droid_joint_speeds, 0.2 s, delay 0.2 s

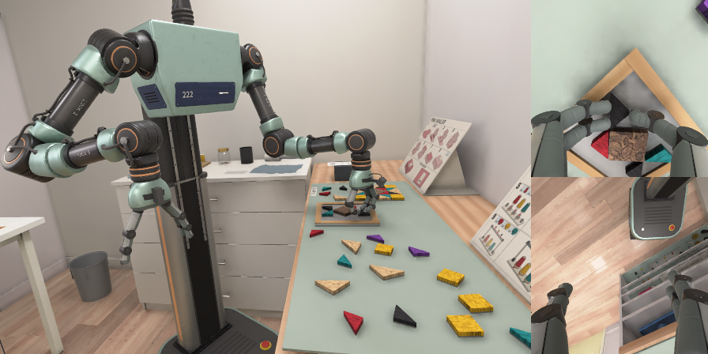R joints -25 40 134 36 -101 -63, 285 -317 111, 0 0 -100, 0 100 0, 126, tips 0 -75 146, 12 74 147, -12 74 147. L joints 15 4 83 4 -98 74, 497 264 25, 0 0 -100, -26 -97 0, 21, tips 0 20 130, 12 -18 131, -12 -18 131. Torso joints 819. Base. Camera 888 -605 390, -66 72 -24, 75 66 -8

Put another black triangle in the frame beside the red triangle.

[0.00, 0.00, 0.00, 0.00, 0.00, 0.00, 0.00, 0.000, 0.000, 0.000, 0.000, 0.000, 0.000, 0.000, 0.000, 0.000, 0.00, 0.00, 0.06, 0.00, -0.06, 0.00, 0.78, 0.000, 0.000, 0.000, 0.000, 0.000, 0.000, 0.000, 0.000, 0.000, 0.000, 0.000, 0.000, 0.00]
